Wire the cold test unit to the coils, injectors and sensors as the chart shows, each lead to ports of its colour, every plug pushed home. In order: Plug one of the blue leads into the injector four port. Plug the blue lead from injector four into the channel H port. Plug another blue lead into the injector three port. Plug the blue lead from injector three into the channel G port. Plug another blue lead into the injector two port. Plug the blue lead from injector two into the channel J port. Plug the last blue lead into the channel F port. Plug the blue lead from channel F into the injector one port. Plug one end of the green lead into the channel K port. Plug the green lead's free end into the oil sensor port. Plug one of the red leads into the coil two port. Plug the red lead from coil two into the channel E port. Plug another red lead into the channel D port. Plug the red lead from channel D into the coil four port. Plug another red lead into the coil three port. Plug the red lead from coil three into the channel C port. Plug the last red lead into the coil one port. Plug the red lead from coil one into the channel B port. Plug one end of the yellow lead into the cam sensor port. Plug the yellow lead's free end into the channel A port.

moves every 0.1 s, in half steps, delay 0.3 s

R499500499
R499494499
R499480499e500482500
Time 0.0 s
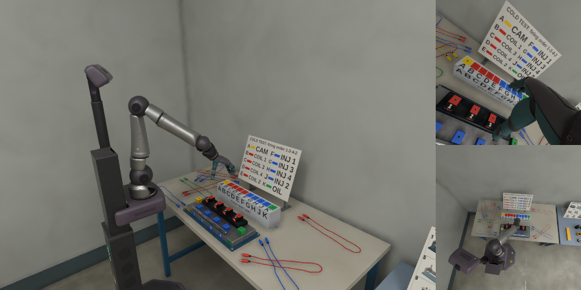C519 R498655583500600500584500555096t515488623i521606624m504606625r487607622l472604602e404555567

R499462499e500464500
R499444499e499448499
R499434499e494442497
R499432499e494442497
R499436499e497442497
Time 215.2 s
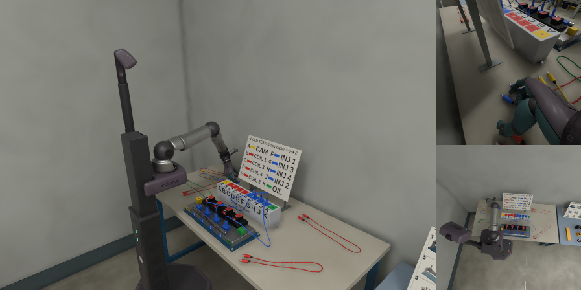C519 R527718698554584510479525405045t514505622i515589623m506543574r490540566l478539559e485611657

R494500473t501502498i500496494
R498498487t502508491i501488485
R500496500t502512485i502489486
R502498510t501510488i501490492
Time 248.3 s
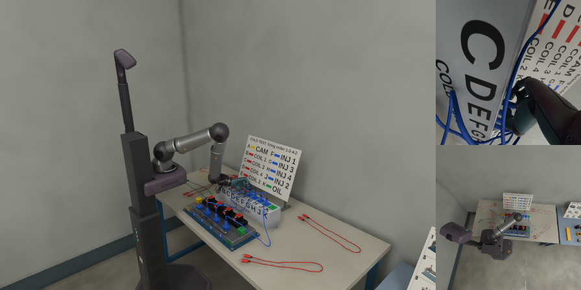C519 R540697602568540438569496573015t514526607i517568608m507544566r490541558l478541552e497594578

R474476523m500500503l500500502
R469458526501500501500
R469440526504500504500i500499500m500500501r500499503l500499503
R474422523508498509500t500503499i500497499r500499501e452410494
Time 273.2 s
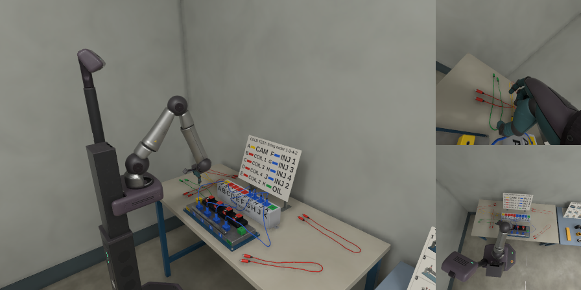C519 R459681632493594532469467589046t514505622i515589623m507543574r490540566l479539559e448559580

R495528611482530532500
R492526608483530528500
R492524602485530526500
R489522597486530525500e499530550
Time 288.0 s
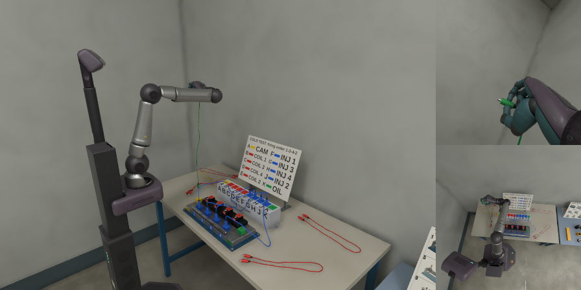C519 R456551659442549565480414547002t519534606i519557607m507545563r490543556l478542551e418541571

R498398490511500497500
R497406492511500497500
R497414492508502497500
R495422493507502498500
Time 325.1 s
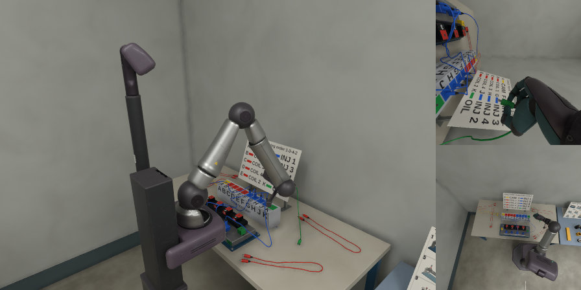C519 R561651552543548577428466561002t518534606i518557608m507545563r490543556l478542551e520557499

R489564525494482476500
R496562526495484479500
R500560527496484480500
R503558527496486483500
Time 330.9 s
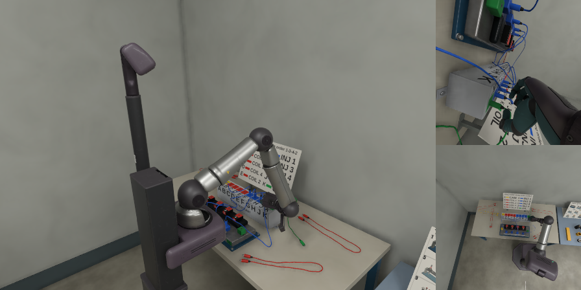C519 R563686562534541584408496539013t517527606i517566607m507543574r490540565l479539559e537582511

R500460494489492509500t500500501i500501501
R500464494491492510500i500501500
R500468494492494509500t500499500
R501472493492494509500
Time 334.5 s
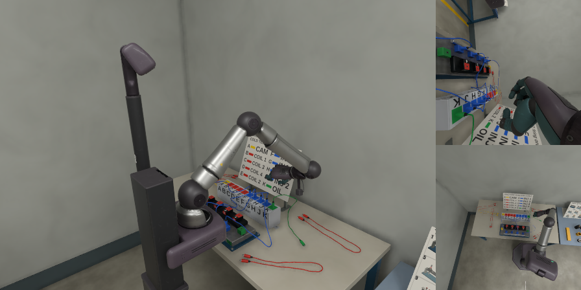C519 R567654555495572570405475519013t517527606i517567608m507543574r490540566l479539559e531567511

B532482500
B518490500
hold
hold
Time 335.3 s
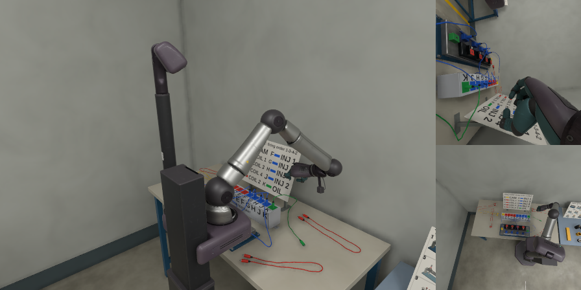C519 R587654558495571570405474519013t517527606i517567608m507543574r490540566l479539559e551567514

hold
hold
R500502497497500500500
R500508497494498500500
R501516493490496499500
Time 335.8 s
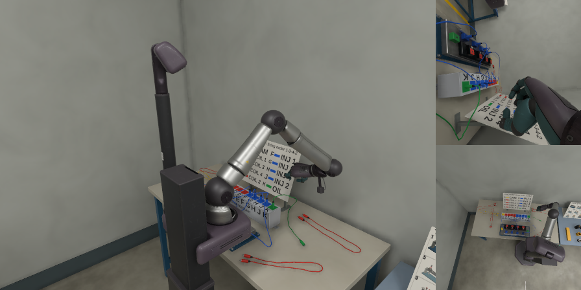C519 R588655559495571570405474519013t517527606i517567608m507543574r490540566l479539559e551567514

R501524490484496499500
R501532487479494497500
R501538487476494497500
R501540484473494497500
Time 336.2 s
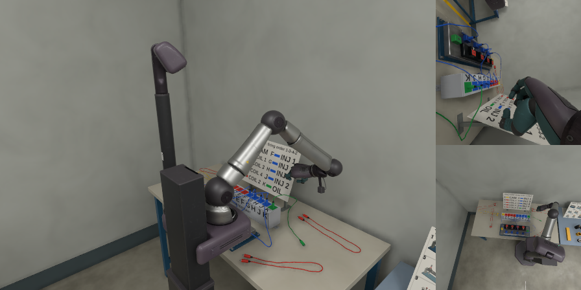C519 R588657558494575566405475519013t517527606i517567608m507543574r490540566l479539559e551568515

R501542484473494497500
R502542483471494496500
R502544483471492496500
R502544483471494496500
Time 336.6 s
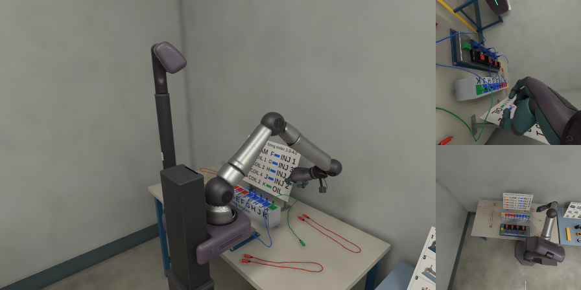C519 R589663556493582556404479519013t517527606i517567608m507543574r490540566l479539559e551570518

R500544482473494497500
R500544482473494497500
R500544482473492497500
R500544482473492497500
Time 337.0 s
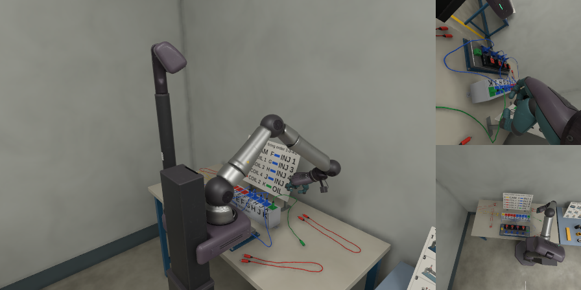C519 R589671552492591541403484518013t517527606i517567608m507543574r490540566l479539559e552574523

R502544483474492496500
R502544483474494496500
R500544482474494496500
R499544483473494497500
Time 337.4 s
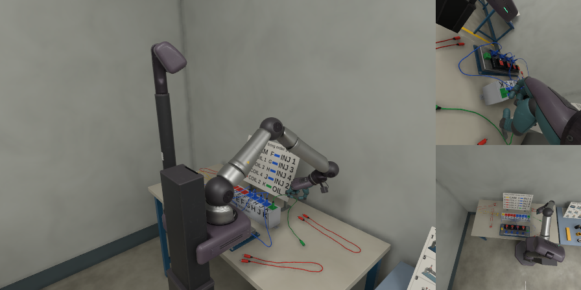C519 R589679549492596527402488516013t517527606i517567608m507543574r490540566l479539559e552579527

R499544483473494497500
R501546484473494497500
R501546484473494497500
R501546484473494497500
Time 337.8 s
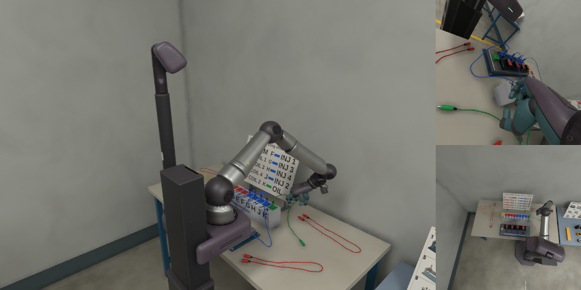C519 R590686546493599512401491515013t517527606i517567608m507543574r490540566l479539559e552584532

R501546484473494497500
R502546483472494499500
R502546483472494499500
R503546484470494500500
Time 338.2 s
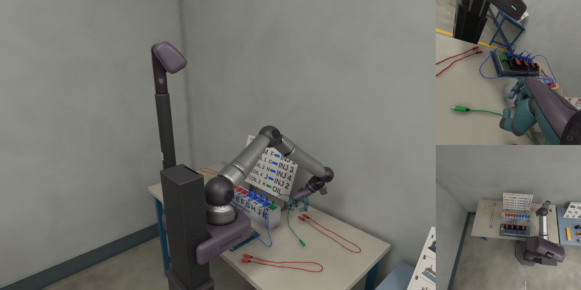C519 R590693544494600499401494513013t517527606i517567608m507543574r490540566l479539559e552589536

R503546484469492499500
R503546484469492499500
R503546484469490499500
R503546481470492497500
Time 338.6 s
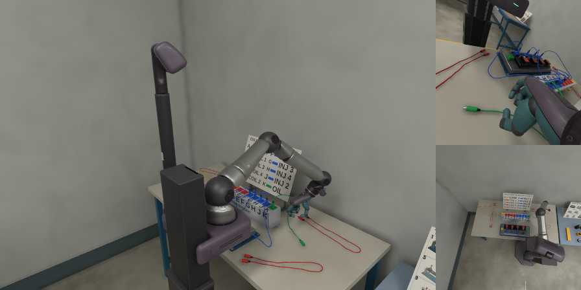C519 R591701540495598480401496510013t517527606i517567608m507543574r490540566l479539559e552600541

R503546479471492496500
R503544476476494497500
R503540476483494498500
R502530477489496498500
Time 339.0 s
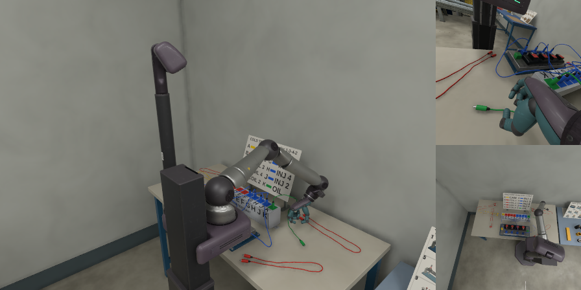C519 R591709537497593464400499505013t517527606i517567608m507543574r490540566l479539559e552610544

R500522482
hold
R498506493
hold
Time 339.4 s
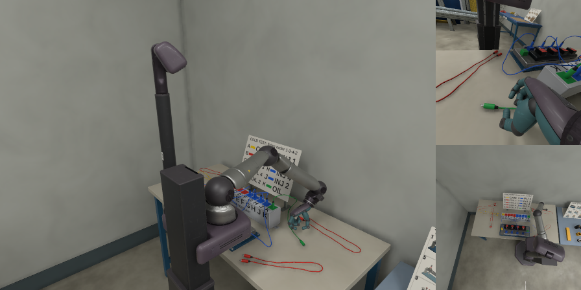C519 R592714534499590456400500503013t517527606i517567608m507543574r490540566l479539559e552616546

hold
hold
R500504492
R501508484
R501520469500498500500
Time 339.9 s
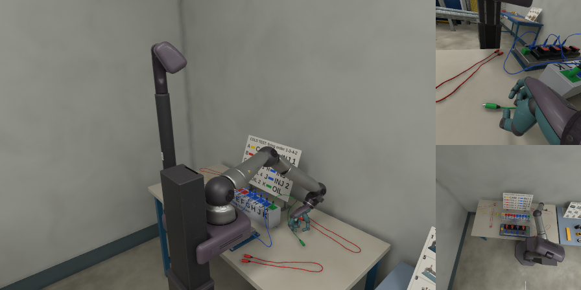C519 R592715533499590456400500503013t517527606i517567608m507543574r490540566l479539559e552617546

R502528459
R502536453
R502538456500498500500
R501536466
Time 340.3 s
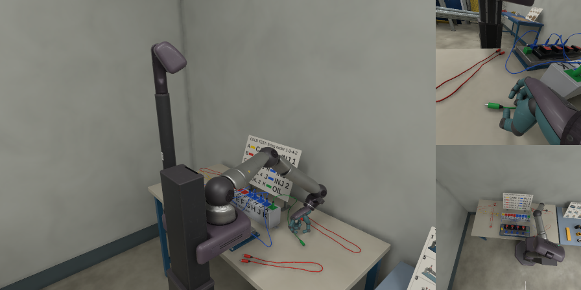C519 R592717530499590456400500502013t517527606i517567608m507543574r490540566l479539559e552617545

R500532476
R499524483e500524500
R500516492e496522504
R500510494
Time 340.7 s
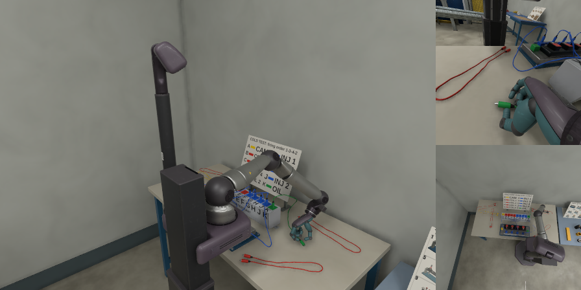C519 R592724524499590456400500501013t517527606i517567608m507543574r490540566l479539559e554622544

hold
hold
Rt500505500i500495500
hold
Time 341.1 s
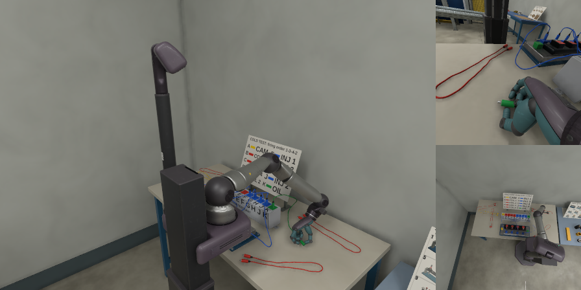C519 R592726523500590456400500501012t517528606i517567608m507543574r490540566l479539559e554624544

hold
Ri501495500
hold
Rt500502500i501495500
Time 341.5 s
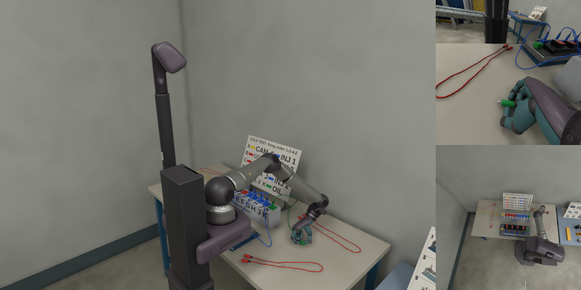C519 R593726523500590456400500501006t518532606i518562607m507543574r490540566l479539559e554624544

Rt500501499i500498499
Rt501509496i502491495m500500498r500500498l500500498
Rt502516492i503484491m500500497r500500497
R499500499t502518491i503483490m500500497r500500497l501500497
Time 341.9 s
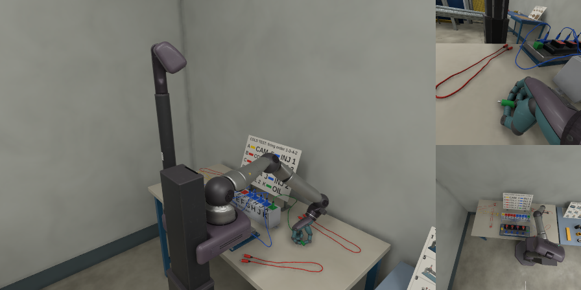C519 R592726523500590456400500501003t518533606i519559608m507543573r490540566l479539559e554624544

R499498499t501516492i502485491m500500497r500500497
R499494499t502518490i503484490m500500497r500500497l501501498
R499488499t502516491i503485491m500500497r500500497l501501498
R499476499t501511494i501489494m500500497r500500497l500500498
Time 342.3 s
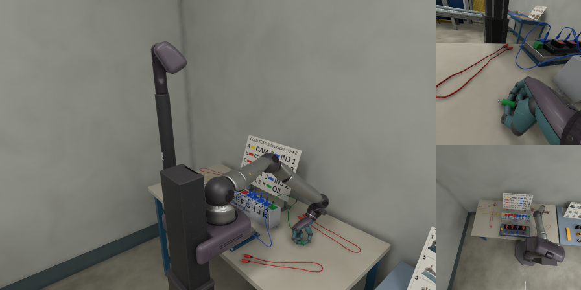C519 R592726523500590456400500501001t518534605i519557607m507543570r490540562l479539556e554625544

R500466497t500507497i501492497m500500497l500500498
R500456497m500500497r500501497l500500498
R500450497i502492495l500501498
R499454499m500501498
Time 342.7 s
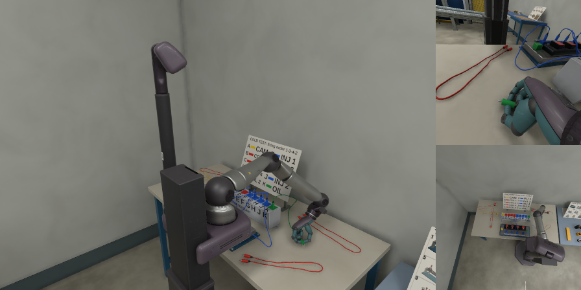C519 R592723523500590456400500501001t518534606i518557608m507543566r490540559l479540554e553622545

R499466499
R499480499m500501499r499501499l500501499
hold
hold
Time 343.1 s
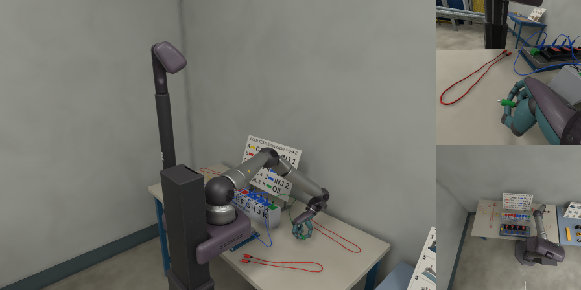C519 R592717523500590456400500501001t518534606i519557608m507544563r490541557l479541552e552618545

hold
hold
R500490497
R499480499501500501500
R496468499504502501500
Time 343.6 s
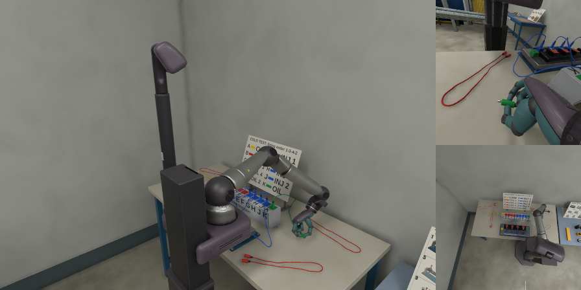C519 R592715523500590456400500501002t518534606i519557608m507545563r490542556l478542551e552616546

R492458503510504501500
R486450506516506501500
R482448511523508502500
R477450514527508503500
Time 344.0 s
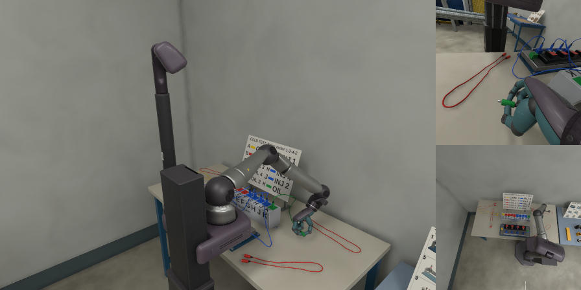C519 R592711523499591458400500502002t518534606i519557608m507545563r490542556l478542551e551613546

R474452514531510501500
R473454516530510500500
R471454517531510498500
R471454517530510500500
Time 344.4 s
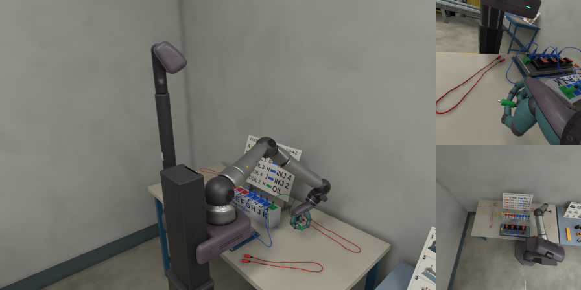C519 R589704526497595470400498506002t518534606i519557608m507545563r490542556l478542551e549602544

R470454519530510500500
R470452516528510501500
R468452517528510501500
R471452517528510501500
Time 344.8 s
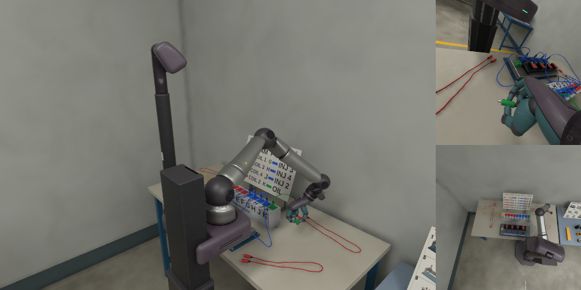C519 R584697530496599487401498512002t518534606i519557608m507545563r490542556l478542551e547591541

R471454517528510501500
R471454517528510501500
R468454517528510501500
R468452517528510501500
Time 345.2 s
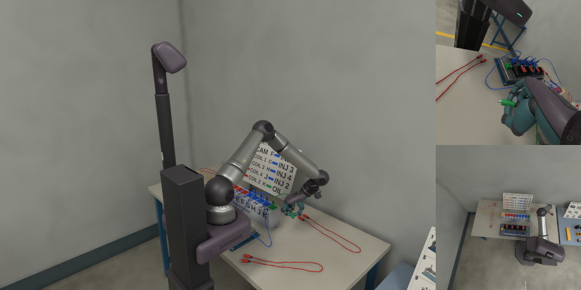C519 R580690533496600501401496516002t518534606i519557608m507545563r490542556l478542551e545583538

R470454516527510500500
R471454517527510500500
R471454517527510500500
R471454517527508503500
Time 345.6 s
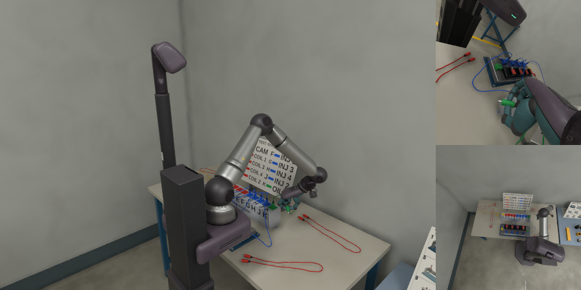C519 R575682537496598518403492521002t518534606i519557608m507545563r490542556l478542551e542572532

R471456517527508503500
R470458516527508500500
R471458517527510500500
R471456517527510500500
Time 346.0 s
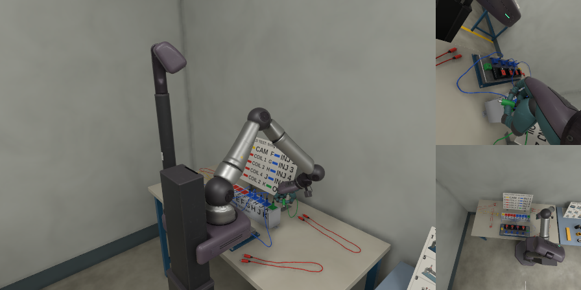C519 R570674541497595533404488524002t518534606i519557608m507545563r490542556l478542551e539566527

R471458517528510501500
R471458517528510501500
R471460517528508501500
R471458517528508501500
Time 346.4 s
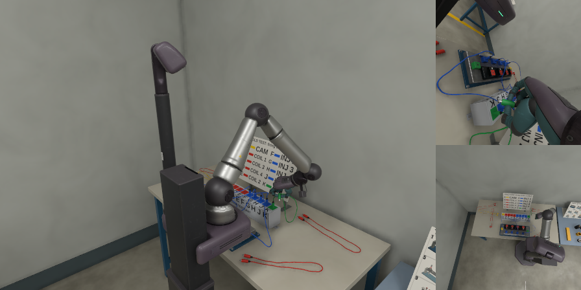C519 R566668544499589546405485528002t518534606i519557608m507545563r490542556l478542551e535560522

R471460517530508500500
R474462517528508498500
R477468514525508499500
R482474511520506499500
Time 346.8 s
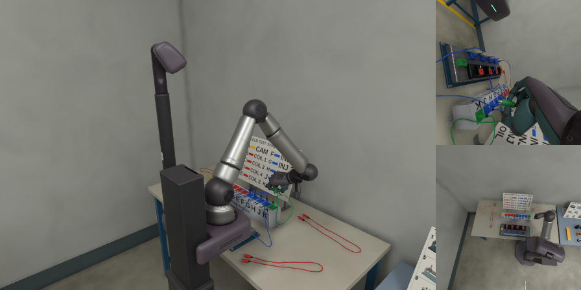C519 R562661548501580559407480529002t518534606i519557608m507545563r490542556l478542551e533556517

R486482506514504499500
R492488503
R494494500504502501500
hold
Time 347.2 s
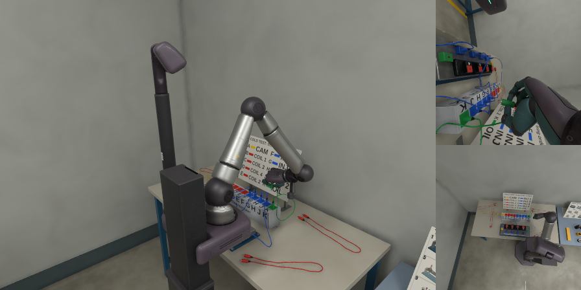C519 R559656551505573568407477530002t518534606i519557608m507545563r490542556l478542551e531553514

hold
hold
B497500500
B486500500
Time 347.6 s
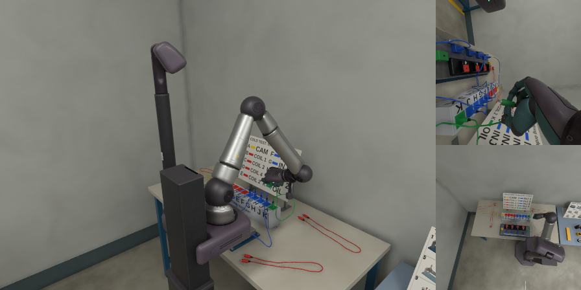C519 R558656551505572570408476531002t518534606i519557608m507545563r490542556l478542551e531553514

B470500500
B456501500
B448501500
B446501500
B451500500
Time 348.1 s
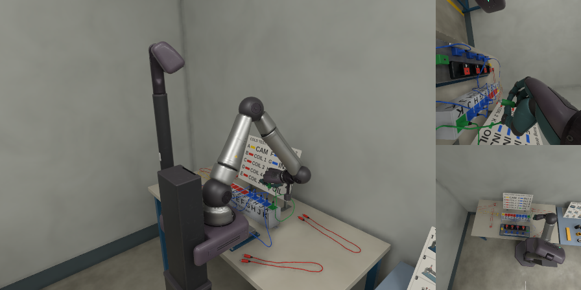C519 R552656546504572570408476531002t518534606i519557608m507545563r490542556l478542551e521552507

B462500500
R504502501 B478500500
hold
hold
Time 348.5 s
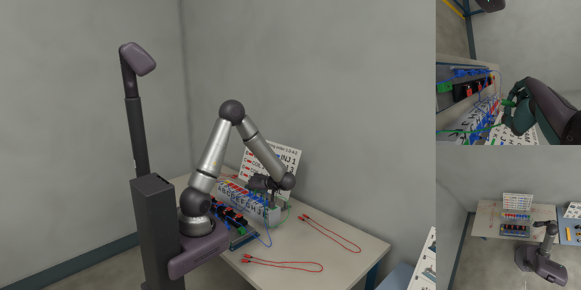C519 R533655532505571570408476531002t518534606i519557608m507545563r490542556l478542551e505553494

hold
hold
hold
hold
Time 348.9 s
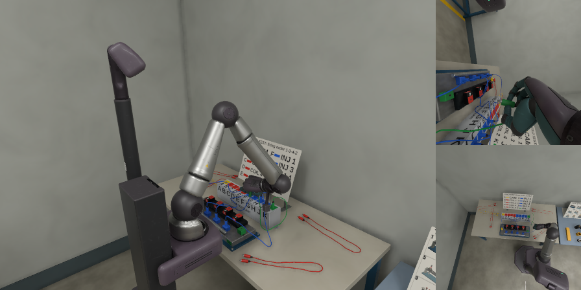C519 R531656531505572570408476531002t518534606i519557608m507545563r490542556l478542551e504553494

hold
hold
hold
R497500497
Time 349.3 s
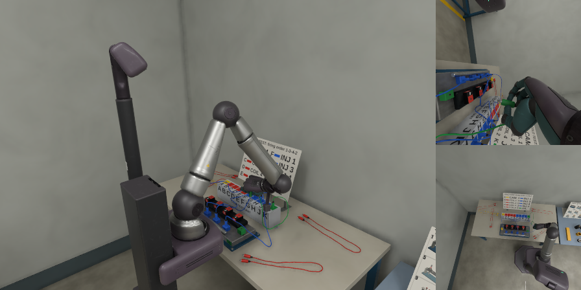C519 R531656531505572570408476531002t518534606i519557608m507545563r490542556l478542551e504553494

R496504499501502499500
R494510500503502497500
R493516502505504494500
R492520503508506494500
R490524502508506494500
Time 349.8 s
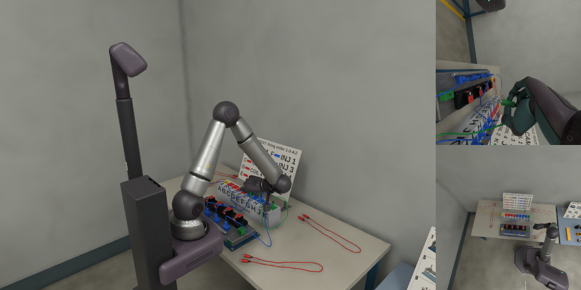C519 R531656531505571570408476531002t518534606i519557608m507545563r490542556l478542551e504553494

R489526503509508492500
R489528503508508491500
R489528503508508491500
R489528503508508491500
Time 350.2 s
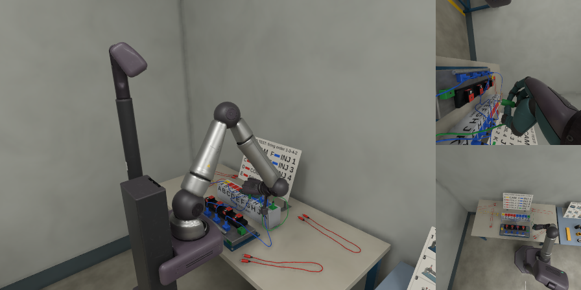C519 R530659532509568572408478533002t518534606i519557608m507545563r490542556l478542551e506554494

R488528505508508491500
R489528506508508491500
R488528505508508491500
R488528505508508491500
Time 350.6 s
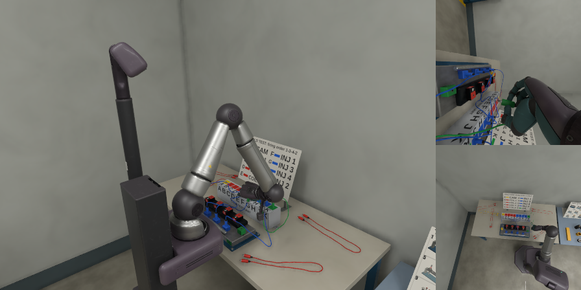C519 R528664533516564575409481536002t518534606i519557608m507545563r490542556l478542551e508556496

R488528505506508490500
R488528505506506490500
R488528505506506490500
R488528505506508490500
